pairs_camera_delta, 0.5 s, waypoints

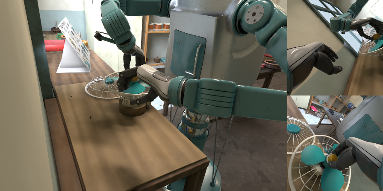R -39 -78 754, -7 89 46, 64 -31 70, 24, tips 15 27 124, 21 65 125, 4 66 125. L -36 -5 514, -63 43 64, 56 83 -1, 28, tips 15 -25 125, 21 -68 125, 4 -69 125. Base. Camera 440, 6 -89 -46

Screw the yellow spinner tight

R: position x=+2 y=+0 z=+0 rotation rx=-4.0 ry=+53.9 rz=+28.1 grip=-15 thumb thumb_x=+2 thumb_y=+12 thumb_z=-3 index index_x=+0 index_y=-9 index_z=-2 middle middle_x=+0 middle_y=-2 middle_z=-1 | L: position x=+0 y=+0 z=+0 grip=+1 thumb thumb_x=+0 thumb_y=+0 thumb_z=+0 index index_x=+0 index_y=+0 index_z=+0 middle middle_x=+0 middle_y=+0 middle_z=+0 | base forward=+0 left=+0 turn_left=+0.0
